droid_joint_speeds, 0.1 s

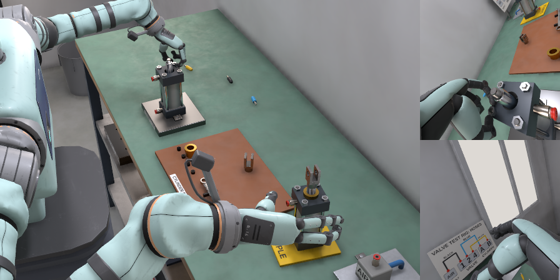R joints -26 77 43 129 70 -52 124, 410 -418 491, 72 57 -39, 63 -77 4, 81, tips 13 -10 103, 18 89 104, 3 90 105. L joints 3 60 8 78 104 -76 -23, 406 541 163, 0 0 -100, -91 42 0, 2, tips 5 -28 90, 23 -48 92, 6 -37 60. Torso joints 426. Base. Camera 161 -938 1066, 18 76 -62, 97 -25 -3

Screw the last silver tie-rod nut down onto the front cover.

[0.00, 0.00, 0.00, 0.00, 0.00, 0.00, 0.00, 0.00, 0.000, 0.000, 0.000, 0.000, 0.000, 0.000, 0.000, 0.000, 0.000, 0.00, 0.00, 0.00, 0.00, 0.00, 0.00, 0.00, 0.91, 0.033, 0.006, 0.000, -0.037, -0.016, 0.000, 0.000, 0.000, 0.000, 0.000, 0.000, 0.000, 0.00]
